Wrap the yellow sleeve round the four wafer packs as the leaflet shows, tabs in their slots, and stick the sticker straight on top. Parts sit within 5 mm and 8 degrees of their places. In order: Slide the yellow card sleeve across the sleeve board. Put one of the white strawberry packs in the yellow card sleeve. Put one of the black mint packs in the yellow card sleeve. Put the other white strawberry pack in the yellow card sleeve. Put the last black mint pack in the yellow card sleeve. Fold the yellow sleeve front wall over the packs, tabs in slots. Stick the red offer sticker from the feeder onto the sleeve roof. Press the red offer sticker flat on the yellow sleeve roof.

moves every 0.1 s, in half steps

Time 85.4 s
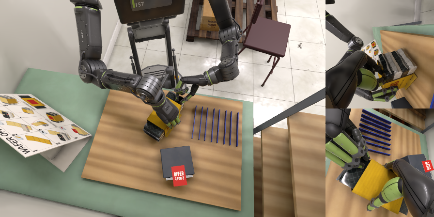C569 R499674314480596521579529446096t515491624i521605624m504604626r487604622l472601604e426647349 L513670327452556433582501443001t515465624i516442626m506456575r490460566l479461559e576664409

Rt501510503l500502499
R496508504500500500500i500500499l500498501
R496506504500500498500i500499500l500499500
hold
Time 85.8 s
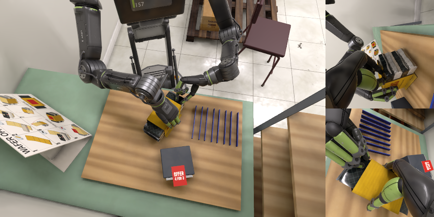C569 R498675314481596521580528446096t515491624i521605624m504604625r487603622l472601604e425647349 L513670327452556433582501443001t515465624i516442626m506456575r490460566l479461559e576664409

Rl500504498
R498504502i500500499r500498501l500505497
hold
Rl500498501
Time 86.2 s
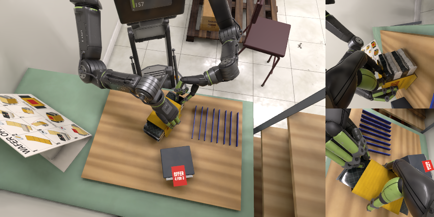C569 R498675314481596522579528446096t515491624i521605624m504604625r488602622l473604602e425647349 L513670327452556433582501443001t515465624i516442626m506456575r490460566l479461559e576664409

Rr500499500l499498501 Li501500500
R498498500t500510502l499497502 Li501500499
hold
hold
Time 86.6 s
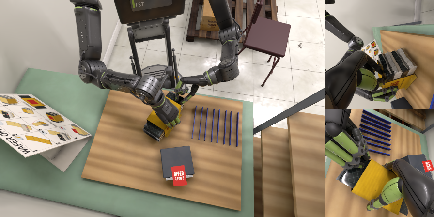C569 R498674314480596522580528447096t515492624i521605624m504604625r488602622l472601604e425647349 L513670326452556433582501443001t515465624i516441625m506456575r490460566l479461559e576664409

hold
R498502502t500508502r500498500 L500496502t500499500i501501500
R498504502t500503501r500499500 L502482504
R498502502t500499500i500501500m500501500r500501500l500501500 L503466508
